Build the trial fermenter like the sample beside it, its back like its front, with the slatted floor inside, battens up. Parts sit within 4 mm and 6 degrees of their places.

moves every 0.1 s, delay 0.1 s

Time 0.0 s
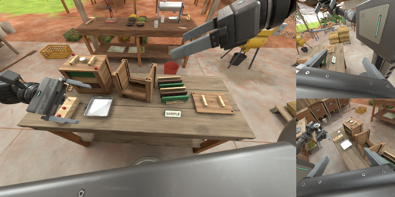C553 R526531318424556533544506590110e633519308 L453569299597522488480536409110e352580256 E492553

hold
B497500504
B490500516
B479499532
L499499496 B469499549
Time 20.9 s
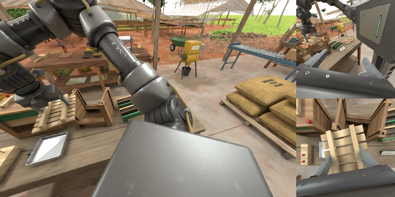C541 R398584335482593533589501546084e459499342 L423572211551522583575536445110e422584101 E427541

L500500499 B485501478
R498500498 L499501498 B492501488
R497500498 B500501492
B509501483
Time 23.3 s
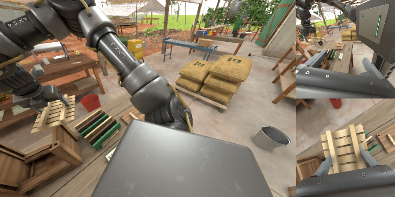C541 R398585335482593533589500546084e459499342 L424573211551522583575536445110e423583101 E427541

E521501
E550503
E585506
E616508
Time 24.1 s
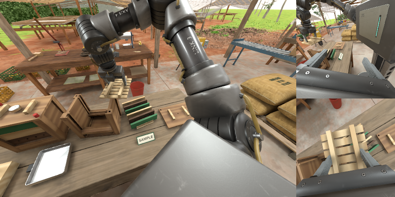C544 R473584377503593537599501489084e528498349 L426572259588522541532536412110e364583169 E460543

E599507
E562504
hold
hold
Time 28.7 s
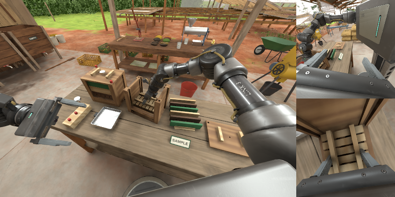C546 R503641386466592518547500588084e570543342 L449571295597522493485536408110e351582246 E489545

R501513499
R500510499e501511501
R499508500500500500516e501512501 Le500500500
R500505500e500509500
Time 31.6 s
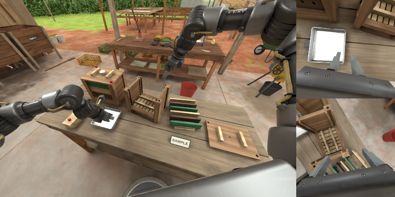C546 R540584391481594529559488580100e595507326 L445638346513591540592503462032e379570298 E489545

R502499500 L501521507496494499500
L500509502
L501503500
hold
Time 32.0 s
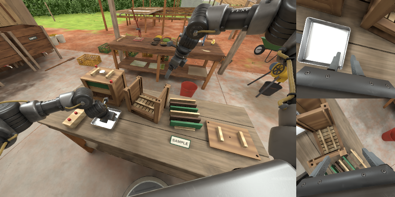C546 R542583391482594528559487580100e596507326 L446648350510593534596500472032e385573301 E489545

hold
hold
L500504502
L501509504500499500500
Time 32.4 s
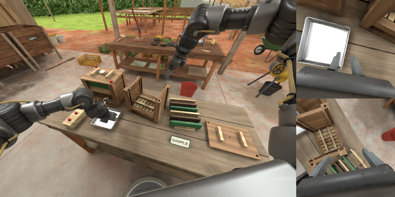C546 R542583391482594528559487580100e596507326 L446648350510593535596500472032e384573301 E489545

L503517508
L504523511
L503525511
L502523509
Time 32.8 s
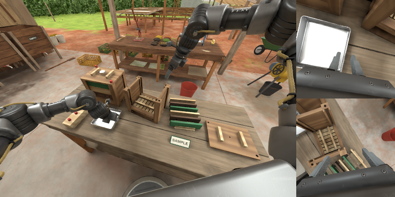C546 R542583391482594528559487580100e596507326 L447654353510593535596500473032e387577302 E489545

L501517506
L501512504
hold
hold
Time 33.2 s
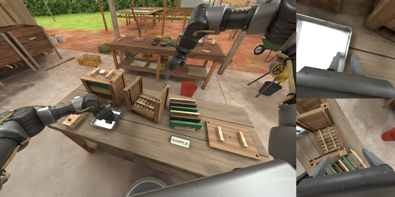C546 R542583391482594528559487580100e596507326 L448662356510593535596500473032e389581302 E489545

hold
L500500500500500500468
hold
hold
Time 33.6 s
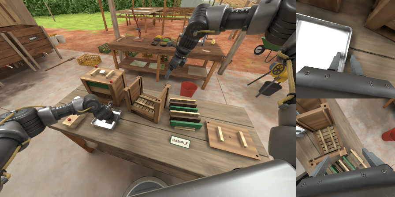C546 R542583391482594528559487580100e596507326 L448662356510593535596500473024e390582302 E489545

hold
hold
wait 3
L500494500
L500488500500498500500
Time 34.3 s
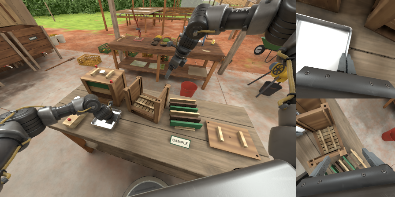C546 R542583391482594528559487580100e596507326 L448662356510593535596500472003e390582302 E489545

L498483502501493500500
L497482503501486500500
L495485507500478501500
L495490511500472501500e521486517
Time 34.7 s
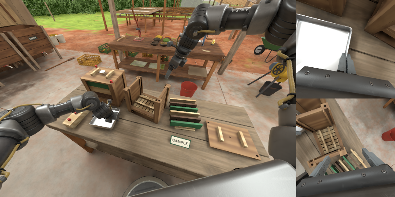C546 R542583391482594528559487580100e596507326 L447657356507593536598499482003e390579303 E489545

L495496513500468501500e527480521
L495499513500468501500e530476522
L496503512500470501500e533482520
L497507510500473501500e531489516
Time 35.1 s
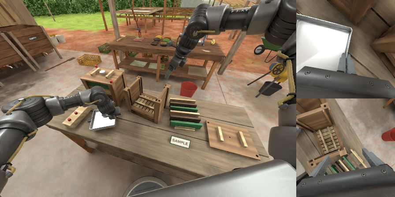C546 R542583391482594528559487580100e596507326 L445655361492593535597499524003e399573310 E489545

L498511506500479501500e525496511
L498512502500487501500e517502506
L499513500e511505503
L500512499500499501527
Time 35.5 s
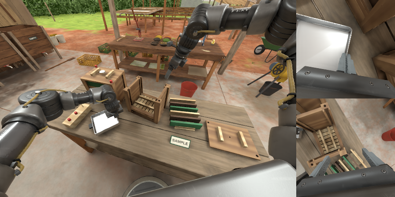C546 R542583391482594528559487580100e596507326 L444659364482593531586499552003e409571314 E489545

L500507499
L500502499
hold
hold
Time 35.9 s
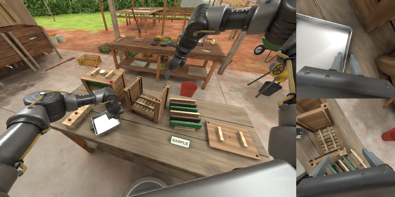C546 R542583391482594528559487580100e596507326 L444662364481593531585500553030e410572314 E489545

hold
L501495498
L503488496500500500530
L504480494e499482503
L504475493e499473504
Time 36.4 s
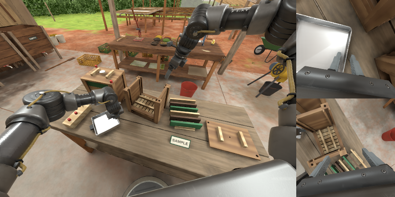C546 R542583391482594528559487580100e596507326 L445661363481593531585500553030e410571314 E489545

L499470493500504500500e494465502
L492468493501510500500e483464496
L479468490501519501500e463467487
L470470487502526501500e448472476
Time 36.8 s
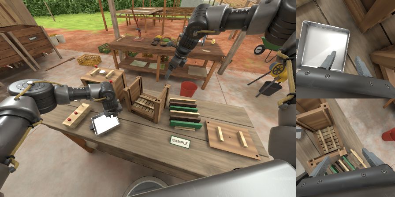C546 R542584391482594528559488580100e596507326 L444650361483593533588500547060e407559315 E489545

L466477485502530501500e439486466
L467483485503531500500
L469489485503532500500
L470492484503532500500
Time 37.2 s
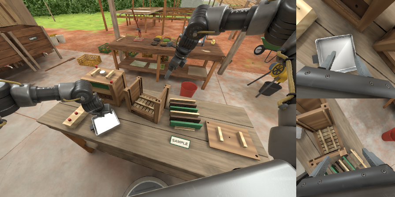C546 R542584391482594528559487580100e596507326 L432640356496591540599500511060e385552304 E489545

L471494484503532499500
L471497484503532499500
L470499483503533499500
L469502482503532499500
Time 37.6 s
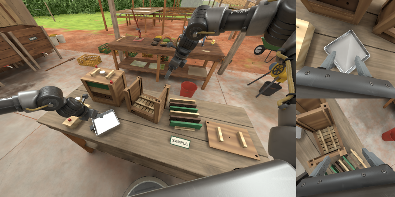C546 R542584391482594528559488580100e596508326 L420638349515590542594500467060e365553284 E489545

L468507479503532498500
L468514477502531498500
L471521479502528498500
L476526483502522498500
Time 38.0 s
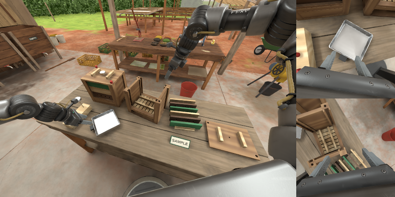C546 R542584391482594528559487580100e596508326 L407641341534588534571500430060e355556268 E489545

L485524490501514499500
L495518496500507500500
L501508500500503500500
L501503499
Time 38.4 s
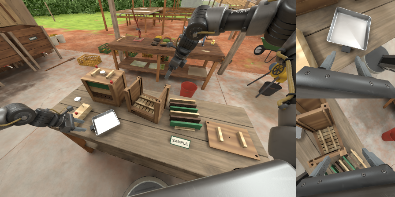C546 R542584391482594528559487580100e597507326 L401650337542587527554500416060e354559266 E489545

hold
hold
hold
L502504502
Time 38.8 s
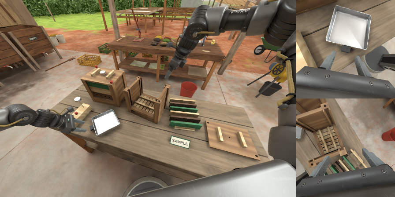C546 R542584391482594528559487580100e596508326 L401650337543587526553500415060e354560266 E489545

L506509503
L510516505500501501500
L511521507
L511523508e509510516
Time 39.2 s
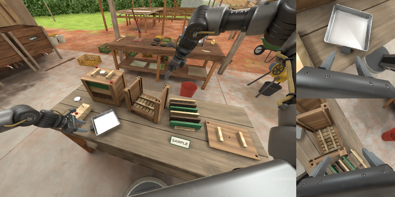C546 R542584391482594528559487580100e596508326 L403654338542587526553500415060e355562268 E489545

L510521507
L508515505
L506509503501500500500
L503505501
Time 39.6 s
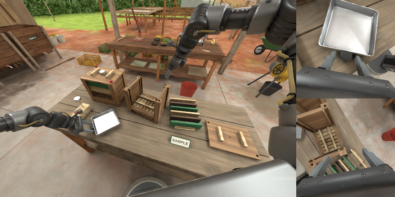C546 R542583391482594528559487580100e596507326 L407661340542587526553500415060e358565274 E489545

hold
hold
L500500500500500500460
L500500500500500500460
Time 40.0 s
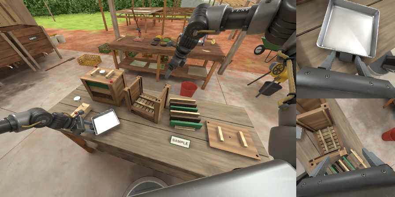C546 R542583391482594528559487580100e596507326 L408662341542587527553500415060e359566274 E489545

L500500500500500500460
L500499500500500500460
L500499500500500500464
hold
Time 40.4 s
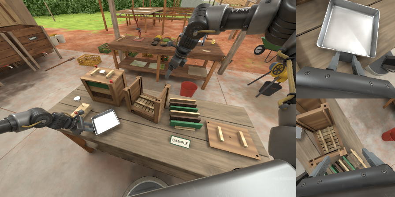C546 R542583391482594528559487580100e596507326 L408662341542587527553500415036e359566274 E489545

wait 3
L500493500
L500486500
L502475500
L506468497
